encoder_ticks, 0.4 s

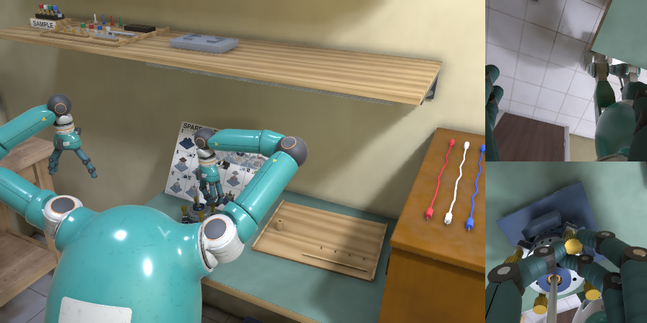R joints 142 64 -91 116 -62 86 25, 411 -104 981, -2 -5 -100, -59 -80 5, 0, tips 0 -7 144, 12 18 147, -12 -1 142. L joints 124 109 -53 121 -51 115 -37, 320 342 1095, 0 0 -100, 0 -100 0, 126, tips 0 75 145, 12 -74 147, -12 -74 147. Torso joints 376. Camera -834 -500 1815, 86 20 -46, 22 -98 0
3666,2773,1013,3368,1340,3025,2333,0,0,-7,144,12,18,147,-12,-1,142,3464,3286,1441,3429,1466,3361,1625,126,0,75,145,12,-74,147,-12,-74,147,376

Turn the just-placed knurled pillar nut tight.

3670,2772,1001,3364,1344,3017,2430,0,0,21,125,12,-12,132,-12,-9,139,3464,3286,1440,3429,1466,3361,1625,126,0,75,145,12,-74,147,-12,-74,147,376
